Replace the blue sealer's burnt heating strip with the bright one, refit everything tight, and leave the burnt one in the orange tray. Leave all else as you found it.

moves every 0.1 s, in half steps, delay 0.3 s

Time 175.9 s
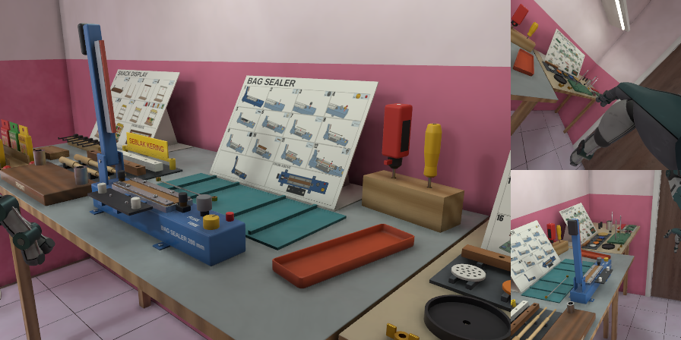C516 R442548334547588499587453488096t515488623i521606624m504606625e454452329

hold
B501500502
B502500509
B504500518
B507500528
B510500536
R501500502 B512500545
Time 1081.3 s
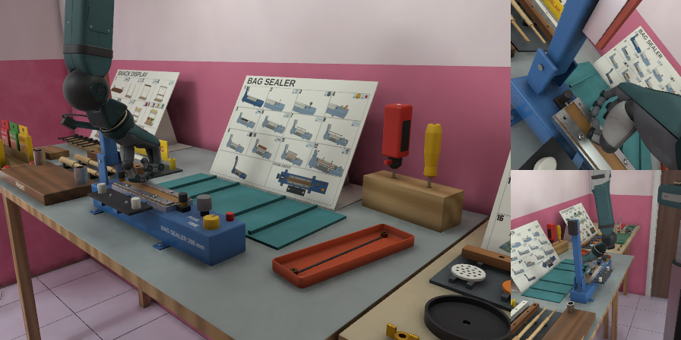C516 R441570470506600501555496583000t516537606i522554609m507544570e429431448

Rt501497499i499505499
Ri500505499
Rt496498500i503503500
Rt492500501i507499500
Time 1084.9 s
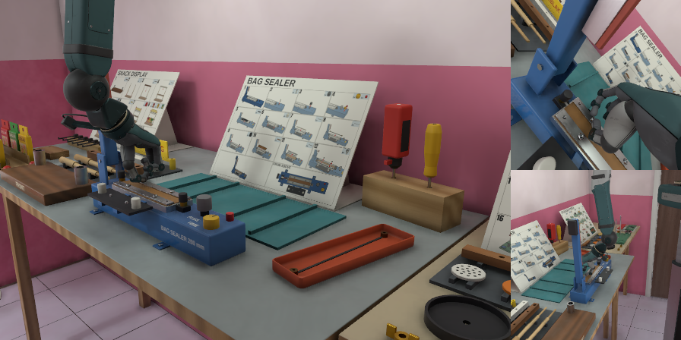C516 R442570470506600501555496583000t513537606i525553608m507544570e429431448

hold
Rt503500500i500500499
Rt503498499i500503499
Rt503497499i500505499
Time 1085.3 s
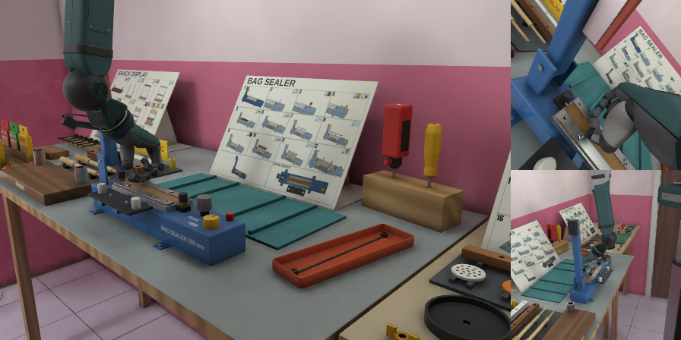C516 R441570470506600501555496583000t517536606i519555609m507544570e429430448

Rt499497500
Rt495498500i504502500
Rt491500500i508499500
Rt490502500i508496500
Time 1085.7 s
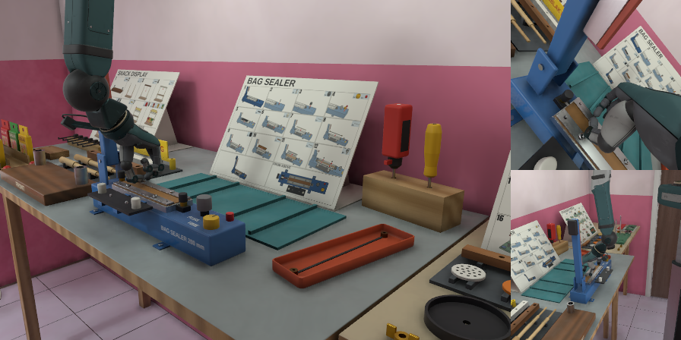C516 R441570470506600501555496583001t520535605i519557608m507544570e429431448

Rt493503500
Rt499505500i500494499
Rt504508499i496492498
Rt506509498i495491497
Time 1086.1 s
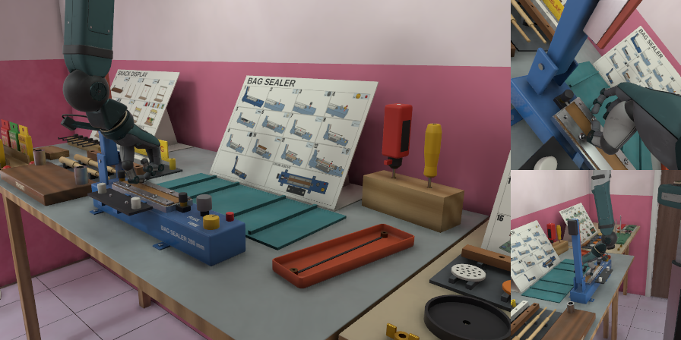C516 R441570470506600501555496583001t510534605i527557608m507544570e429431448

Rt506505499i496494498
Rt506505498
Rt506505497i496495496
Rt506506496
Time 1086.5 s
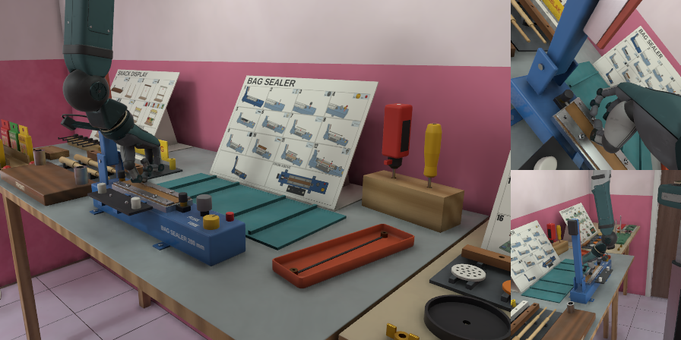C516 R441570470506600501555496583000t511538606i525553608m507544570e429431448

Rt506506496
Rt506506496i498494496
Rt506507496i498494496
Rt506507496
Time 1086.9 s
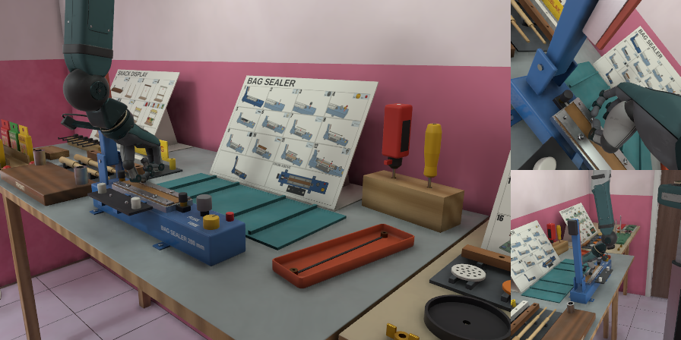C516 R441570470506600501555496583000t513537607i523554609m507544570e429431448

hold
Rt502498500i499501499
Rt502497499i499504499
Rt501497499i499505499
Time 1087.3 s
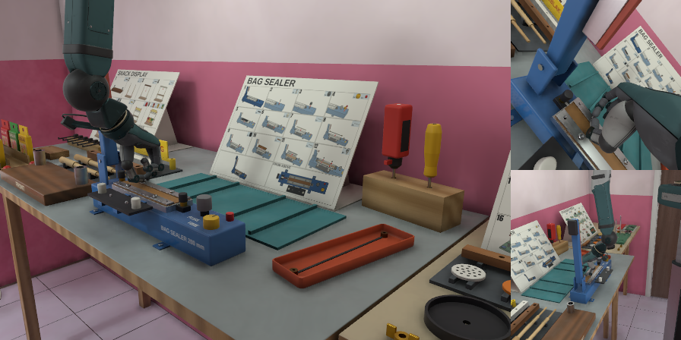C516 R441570470506600501555496583000t517537606i520555609m507544570e429431448

Rt497498500i502504500
Rt492500500i506500500
Rt490501501i509497500
Rt491502501i506496500
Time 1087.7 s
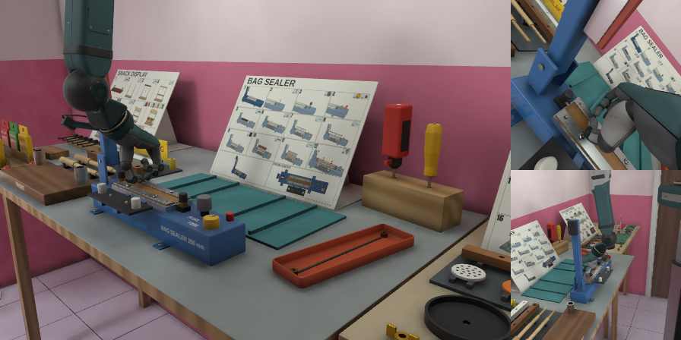C516 R441570470506600501555496583002t520534605i519558607m507544570e429431448

Rt497504500i502495499
Rt502507499i497493498
Rt506508498i495491497
Rt506506499
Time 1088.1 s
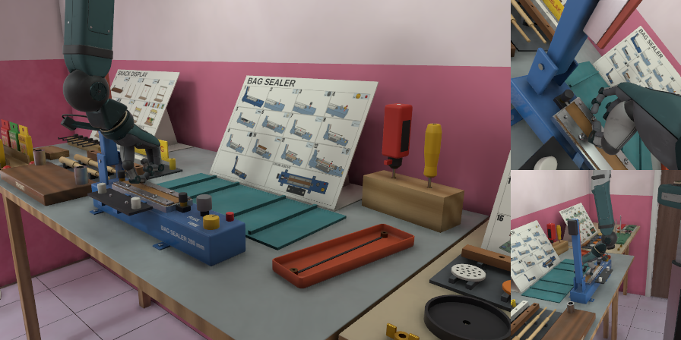C516 R441570470506600501555496583000t509535606i527557608m507544570e429431448

Rt506505498
Ri497495497
Rt506505496i496495496
Rt507505496
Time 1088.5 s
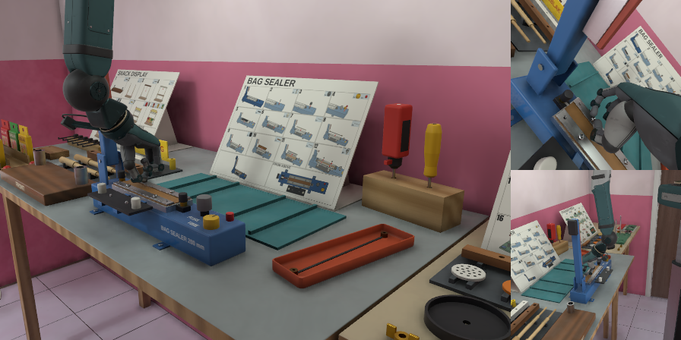C516 R441570470507600501555496583000t511538606i525553608m507544570e429431448

Rt507506496
Ri498494496
Rt506507496
hold
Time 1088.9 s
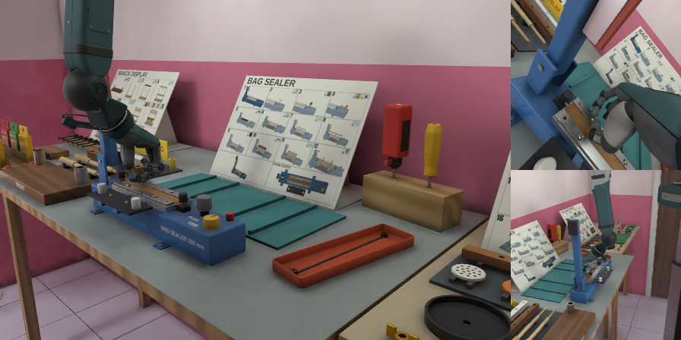C516 R441570470506600501555496583000t514537606i522555608m507544570e429431448

Rt502499500i499501500
Rt502498499i500503499
Rt501497499i499505499
Rt499497500i501504500
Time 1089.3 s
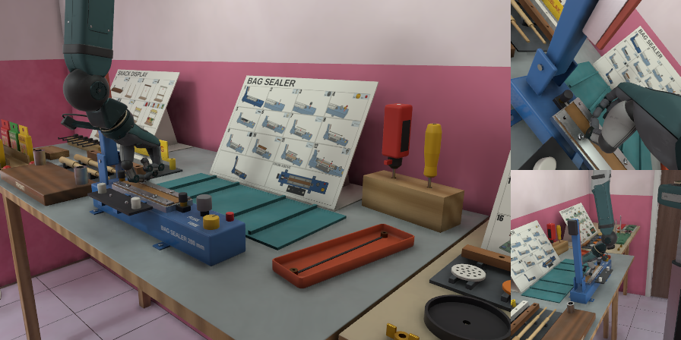C516 R441570470506600501555496583000t518536606i519555608m507544570e429431448

Rt495499500i505502500
Rt490501500i508498500
Rt490502500i508497500
Rt494503500i504495500
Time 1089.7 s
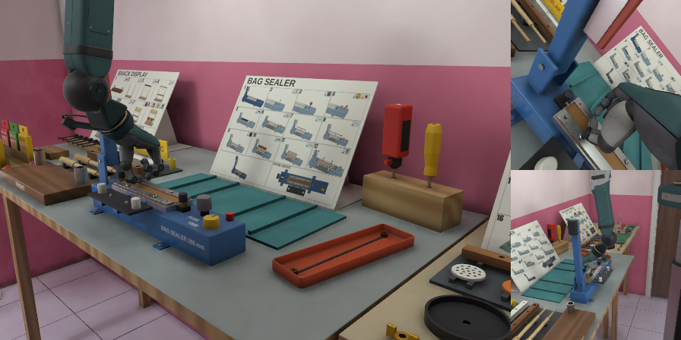C516 R441570470506600501555496583003t519534605i518559607m507544570e429431448

Rt500505500i499494499
Rt505508498i495492497
Rt506508498i495492497
Rt506505499i497494498
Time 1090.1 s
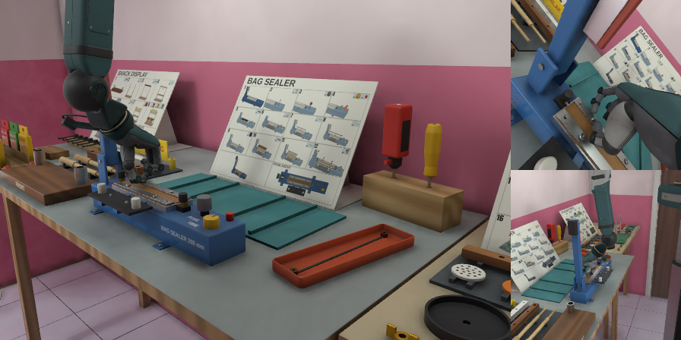C516 R441570470506600501555496583000t509535605i527557608m507544570e429431448

Rt506505498i497494497
Rt507505497
Ri496495496
Rt507506496
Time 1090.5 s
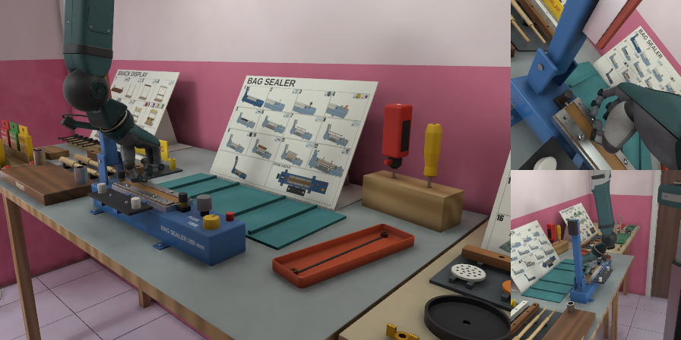C516 R441570470506600501555496583000t511538606i525553608m507544570e429431448

Rt506506496
Rt506507496i499494496
hold
hold
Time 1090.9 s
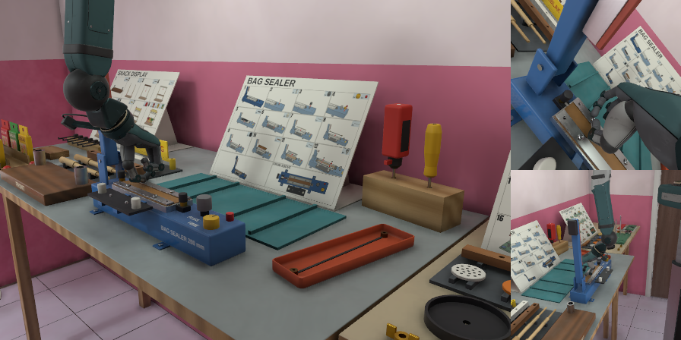C516 R442570470506600501555496583000t514537606i522554609m507544570e429431448

Rt503498499i498502499
Rt503497499i498505499
Rt501497499
Rt496498500i503503500
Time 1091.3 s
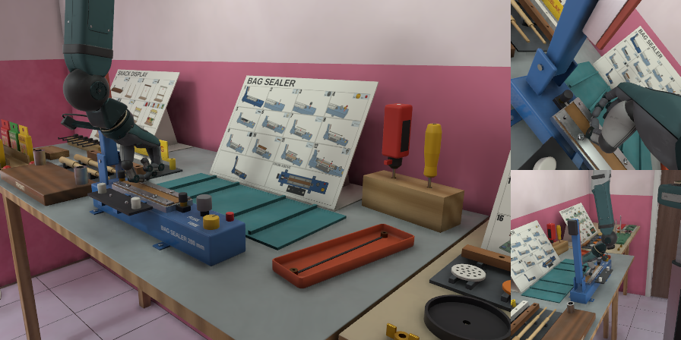C516 R441570470506600501555496583000t517536606i520555608m507544570e429431448

Rt492500501i507499500
Rt490501501i509497500
Rt492502501i505496500
Rt498504499i501495499
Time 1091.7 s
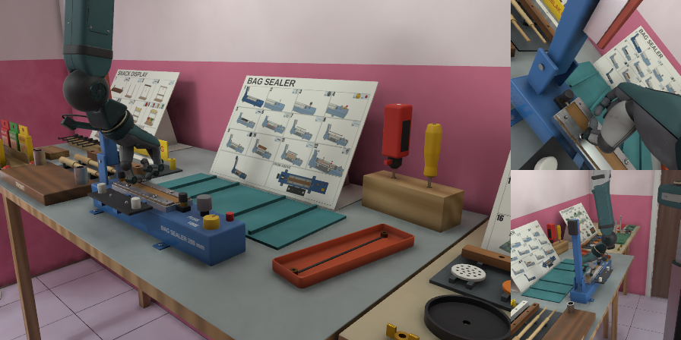C516 R441570470506600501555496583003t519534605i519559607m507544570e429431448

Rt503507498i496493498
Rt506509497i495491497
Rt506506499i497494498
Ri497494497
